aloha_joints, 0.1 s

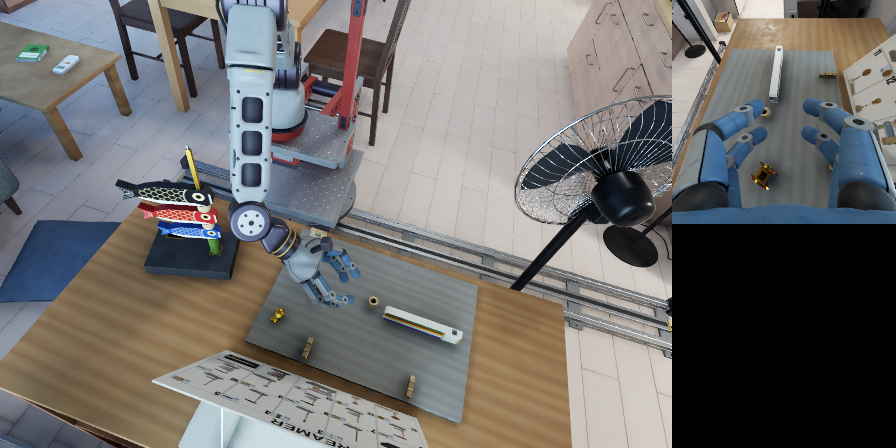R joints -17 40 104 75 52 -44, 828 362 134, -4 79 -61, 100 5 0, 42, tips 19 -29 147, 18 29 147, -18 29 146, -18 -29 147. Torso joints 331. Base. Camera 1245 403 854, -62 -12 -78, -29 95 9
[-0.299, 0.703, 1.816, 1.316, 0.916, -0.775, 0.34, 0.019, -0.029, 0.147, 0.018, 0.029, 0.147, -0.018, 0.029, 0.146, -0.018, -0.029, 0.147, 0.331, 0.000, 0.000, 0.000]

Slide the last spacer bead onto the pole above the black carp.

[-0.361, 0.742, 1.901, 1.548, 0.906, -0.955, 0.34, 0.019, -0.029, 0.147, 0.018, 0.029, 0.147, -0.018, 0.029, 0.146, -0.018, -0.029, 0.147, 0.331, 0.000, 0.000, 0.000]
